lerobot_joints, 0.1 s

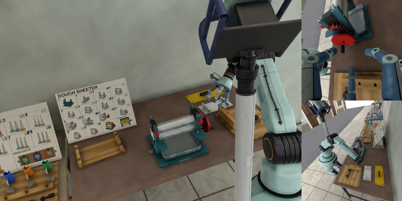R joints 19 43 74 35 92 13, 479 -25 163, -31 67 -67, 60 -41 -69, 70, tips 0 -49 147, 39 23 147, -30 17 147. Torso joints 251. Base. Camera -491 597 978, 80 -21 -57, -31 -95 -10
{"j1.pos": 18.6, "j2.pos": 42.5, "j3.pos": 74.2, "j4.pos": 35.1, "j5.pos": 92.4, "j6.pos": 13.1, "grip.pos": 49, "thumb_x.pos": 0.0, "thumb_y.pos": -49.2, "thumb_z.pos": 146.7, "index_x.pos": 39.3, "index_y.pos": 23.0, "index_z.pos": 146.5, "middle_x.pos": -29.9, "middle_y.pos": 17.2, "middle_z.pos": 146.8, "t1.pos": 251.4, "forward.pos": 0.0, "left.pos": 0.0, "turn_left.pos": 0.0}

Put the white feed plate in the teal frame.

{"j1.pos": 16.6, "j2.pos": 43.3, "j3.pos": 70.2, "j4.pos": 30.1, "j5.pos": 90.2, "j6.pos": 22.9, "grip.pos": 36, "thumb_x.pos": 0.0, "thumb_y.pos": -37.2, "thumb_z.pos": 146.7, "index_x.pos": 29.3, "index_y.pos": 17.0, "index_z.pos": 146.5, "middle_x.pos": -23.9, "middle_y.pos": 13.2, "middle_z.pos": 146.8, "t1.pos": 251.4, "forward.pos": 0.0, "left.pos": 0.0, "turn_left.pos": 0.0}
